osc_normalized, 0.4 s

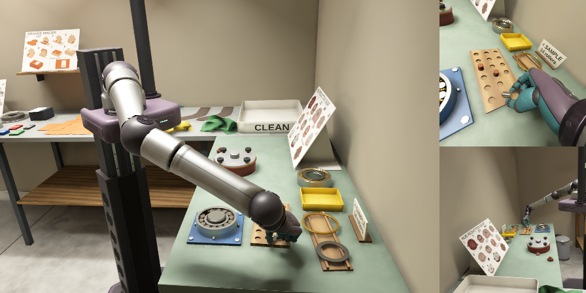R 593 162 876, -37 3 -93, 7 100 0, 6, tips 15 32 125, 15 62 126, 6 44 74, -10 40 66, -21 39 60. Base. Camera 1113 -409 1461, -74 56 -37, 62 78 -6

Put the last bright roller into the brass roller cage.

[-0.003, 0.022, 0.106, -0.010, -0.175, 0.000, 1.00, 0.005, 0.033, -0.013, 0.008, -0.042, -0.018, 0.000, 0.000, -0.013, -0.001, -0.001, -0.008, 0.000, 0.000, 0.000, 0.000, 0.000, 0.000]
